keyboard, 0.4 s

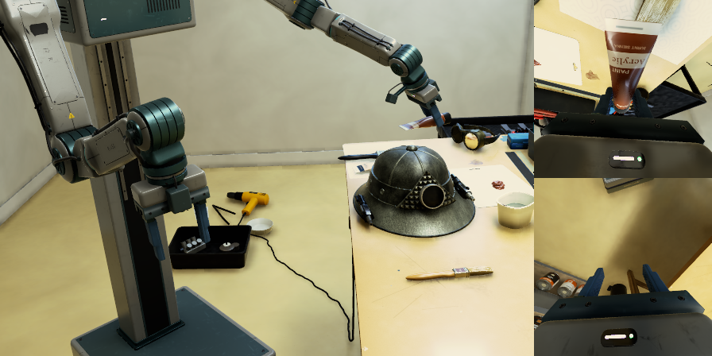R -174 465 847, 6 100 3, 86 -6 50, 70. L 446 535 1609, 45 88 15, -28 -1 96, 35. Camera 648, -3 39 92, 100 7 0

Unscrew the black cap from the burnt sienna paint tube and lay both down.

R> d13 r4 w16 i4 e13 l4 x17 L> a39 r29 s54 k2 e16 j3 x1
